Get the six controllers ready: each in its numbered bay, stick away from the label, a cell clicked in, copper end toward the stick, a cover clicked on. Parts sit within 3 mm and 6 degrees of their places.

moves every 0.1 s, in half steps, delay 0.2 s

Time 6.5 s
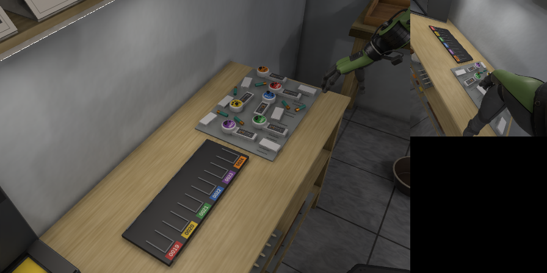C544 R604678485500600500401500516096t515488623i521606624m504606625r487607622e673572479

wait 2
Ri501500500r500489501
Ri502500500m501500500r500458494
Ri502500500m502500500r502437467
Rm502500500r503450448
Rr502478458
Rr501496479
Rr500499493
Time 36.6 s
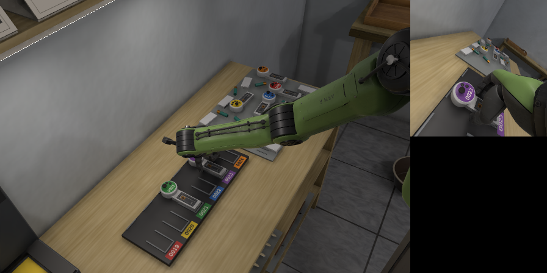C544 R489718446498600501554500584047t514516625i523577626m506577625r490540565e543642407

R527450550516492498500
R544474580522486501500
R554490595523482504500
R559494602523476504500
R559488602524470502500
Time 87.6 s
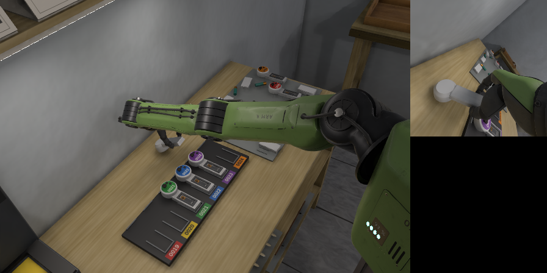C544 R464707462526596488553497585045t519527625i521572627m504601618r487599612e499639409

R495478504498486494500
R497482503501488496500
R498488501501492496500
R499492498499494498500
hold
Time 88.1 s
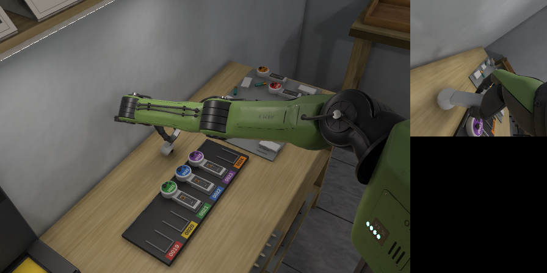C544 R463701463533594490541495591045t519527625i521572627m504601618r487599612e502640411

R500498500
R500500500500500500500
hold
hold
hold
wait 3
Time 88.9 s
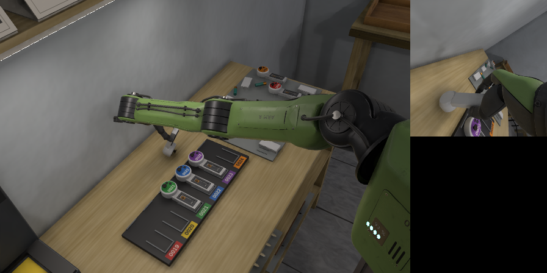C544 R463700463534594491538495592045t519527625i521572627m504601618r487599612e502641412

R499496498497496499500
R498492501497490497500
R496488501495482493500
R498486501494476489500
R498488501495472487500
R498490501498468488500
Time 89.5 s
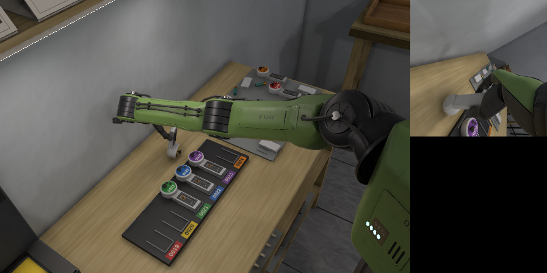C544 R462698463539592492529496596045t519527625i521572627m504601618r487599612e503641412

R497494499500468487500
R497496499500468487500
R497498499500468487500
R497500499500468489500
R497500499502468489500
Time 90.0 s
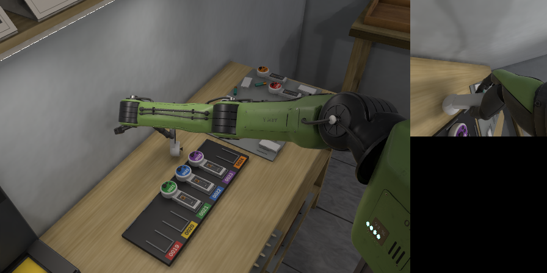C544 R462696463550586504499496600045t519527625i521572627m504601618r487599612e508645415

R497500499502468489500
R499500498503470490500
R499500496505470490500
R499500496505468490500
R499500496505468490500
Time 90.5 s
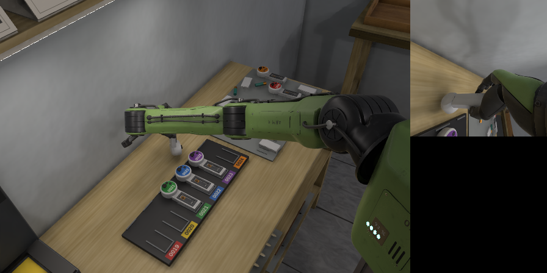C544 R462696463555581520472496596045t519527625i521572627m504601618r487599612e515648418

R499500498505472492500
R499500498504478494500
R499500498503486497500
R499500498501492497500
hold
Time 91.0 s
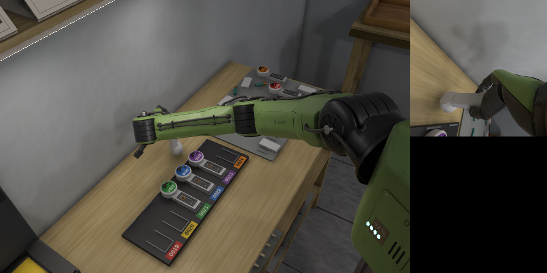C544 R461696464554575538447495585045t519527625i521572627m504601618r487599612e522649422

R499500498500498500500
hold
hold
R500502500
R498506501
R498512501499500503500
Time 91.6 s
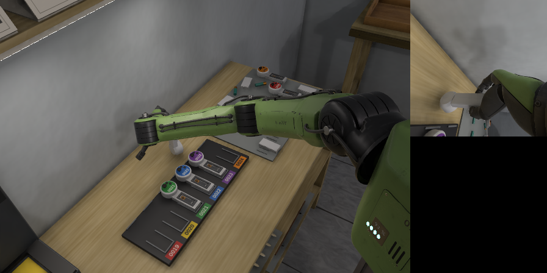C544 R461696463553574541443495582045t519527625i521572627m504601618r487599612e523649423

R499514498499500503500
R496512495497500503500
R488506491497500503500
R485504488496500506500
R485504488496500506500
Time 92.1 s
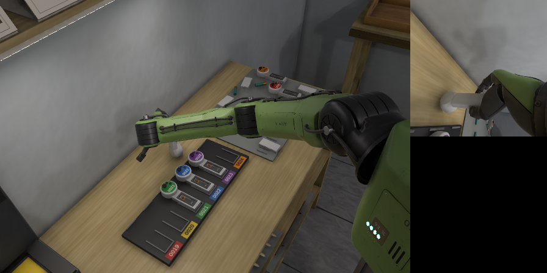C544 R461699463552576540443495582045t519527625i521572627m504601618r487599612e523650422

R487504488496498506500
R487506488496498506500
R487508488496500506500
R485508488496500506500
R486508490496498506500
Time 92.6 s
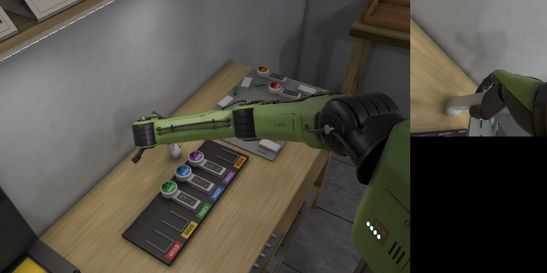C544 R456700460547580538443495582045t519527625i521572627m504601618r487599612e521651420

R488510490496498508500
R488510490496500508500
R488510491496500506500
R489508493498500505500
R491508493498498505500
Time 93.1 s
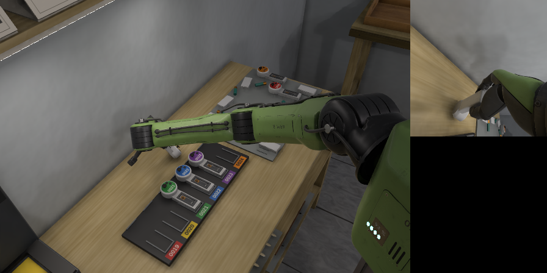C544 R453703457542584535443495582045t519527625i521572627m504601618r487599612e520652418

R493506494
R497502497499500503500
hold
R500500500
hold
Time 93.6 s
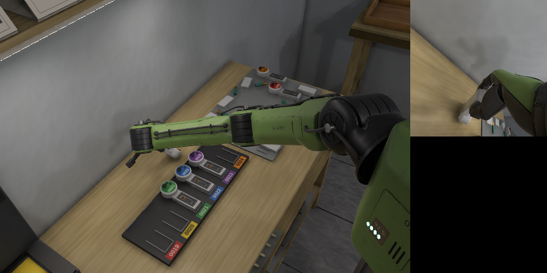C544 R450705455539586533443494582045t519527625i521572627m504601618r487599612e520653417

hold
R499502496499500503500
R493506494
R488512491496498508500
R484518487495498510500
R484524487496498512500
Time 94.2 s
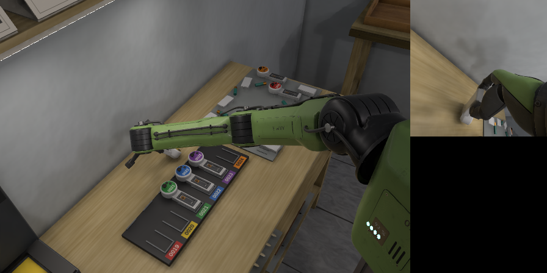C544 R450705455538587533443494582045t519527625i521572627m504601618r487599612e520654417

R484526487494498513500
R487528488494498513500
R488528490494498513500
R490530491495498510500
R491530493495498510500
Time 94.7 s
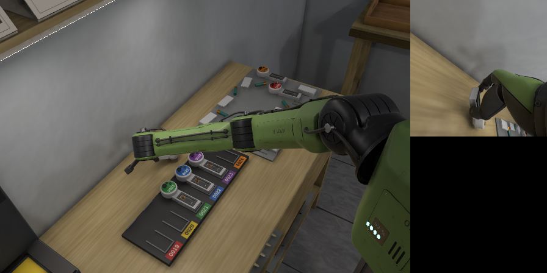C544 R445713451526592529442491581045t519527625i521572627m504601618r487599612e520656415

R493528494495498510500
R496528495495498508500
R497524497496498506500
R497518497496500506500
R497514499498500505500
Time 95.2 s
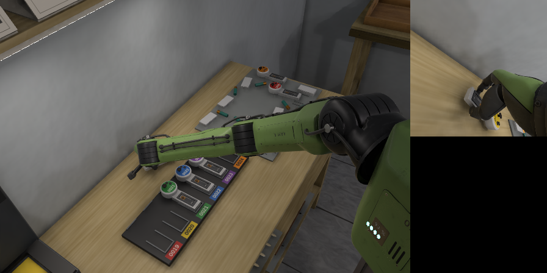C544 R443720449519595525441491580045t519527625i521572627m504601618r487599612e521658413

R499510498
R500506500
R500504500501500502500
hold
R500500500500500500500m500502500r499502500
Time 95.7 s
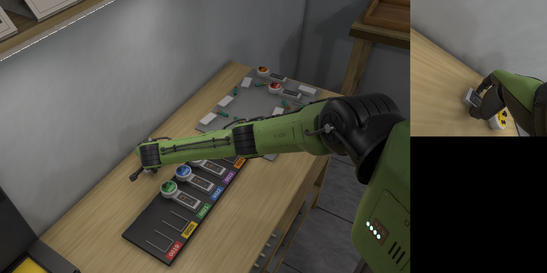C544 R442724449515596523441490580045t519527625i521572627m504601618r487599612e521659412

R500500500
hold
Rt499494501i500504500m500501501r500501501
Rt499490501i499505501
Ri499505501m500501501r500501501
Rt500491500i500505500m500502500r500502500
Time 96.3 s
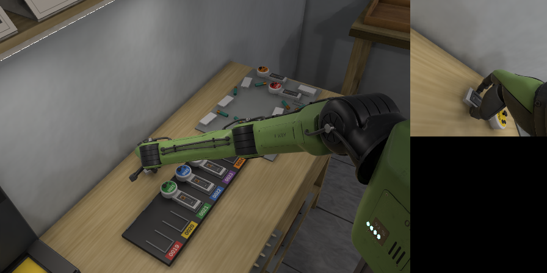C544 R442724449515596523441490580047t519527625i521573627m504604618r486601612e521659412

Rt500493500i501502500m500502500r500502500
Rt501496500i501502500r500502500
Rt501501501i500503500m500501501
Rt502504500r500501500
Rt502504500m500501501r500501500
Rt503506500i500502500m500502500r500501500
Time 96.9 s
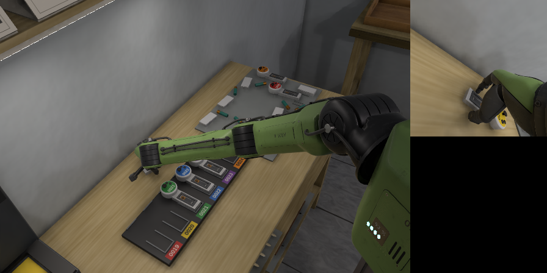C544 R442724449515596523441490580061t517518625i522580627m504606619r486604613e521659412

Rt503506500m500502500r500501500
Rt503506500m500502500
Rt503505499i500501499r500501500
R503500501t503502499m500505501r500504501
R500490500503500501500t503500499r500504501
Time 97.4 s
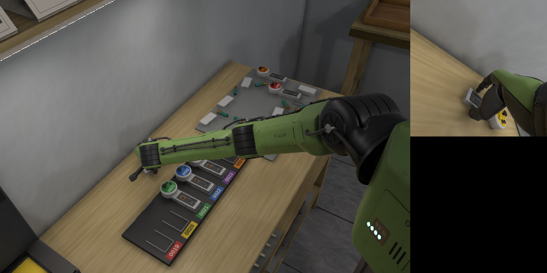C544 R442724449515596522441490580058t518523625i521583627m504609620r486605613e521659412

R497472499504502501500t502495500m500505501r500505501
R494448496506502500500t498491500m500505500r500505500
R492432495509502501500t496489500i500501499m500505500r500505500
R493432494507504502500t496490500m500505500r500505500
R494442496507504502500t497493500m500505500r500505500
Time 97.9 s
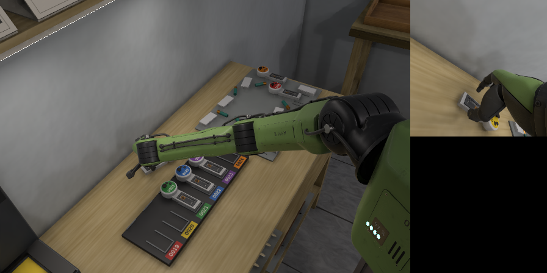C544 R441716448515595526442487580066t520519625i521584626m504617621r486612614e522658414

R497460497m500505500r500505499
R497476499504500499500t499498500m500505499r499506499
R499488498t500498500m500505499r499505499
Rt500499500m500505499r499505499
Rm500504499r500505498
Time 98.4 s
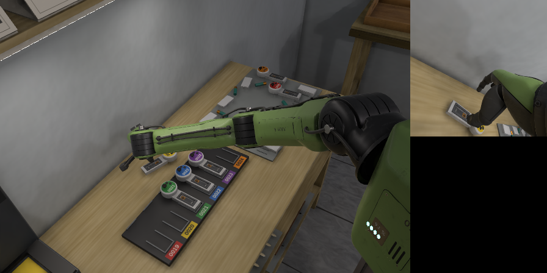C544 R440704448515594530443483581080t516510625i521585625m504625620r485622613e522655417

R500500500r500505498
Rr500505498
Rt500497500i500504500m500499500r500501500
Rt500493501i501507501m501493503r500481507
Rt499484500i502515500m502486505r503431500
Rt499482498i502514499m502481505r505416470
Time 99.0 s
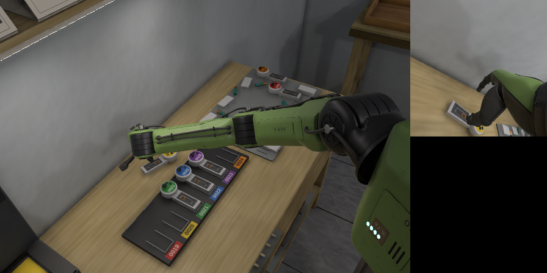C544 R440704448515594530443483581084t516509625i521586625m504629619r485630611e522655417

Ri501509499m501484503r505439449
Rt500493498r503478457
Ri500502500
Ri500503499
Rr500500498
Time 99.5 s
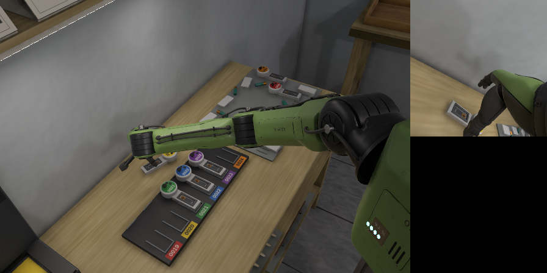C544 R440704448515594530443483581096t515489623i523603625m506607625r490540572e522655417

hold
hold
hold
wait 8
R488500485496498501500t500509501i500492501m500495500
R476502468492494503500t500517501i500484501m500487500
